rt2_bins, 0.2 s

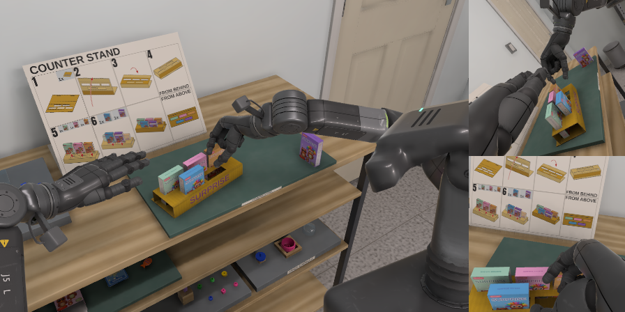R 600 119 125, 4 54 -84, 100 2 6, 17, tips 15 25 125, 15 70 125, 6 43 72, -10 40 62, -22 40 56. L 496 357 149, 23 -43 -87, -41 77 -48, 30, tips 55 -104 75, 27 -143 97, 4 -153 102, -17 -142 101, -39 -121 88. Base. Camera -110 377 697, 73 -32 -60, -40 -92 0

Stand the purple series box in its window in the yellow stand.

0 130 106 128 129 129 99 209 128 128 128 128 128 128 128 128 129 128 128 129 128 127 129 128 128 128 128 128 128 176 128 128 128 128 128 128 128 128 128 128 128 128 128 128 128 128 128 128
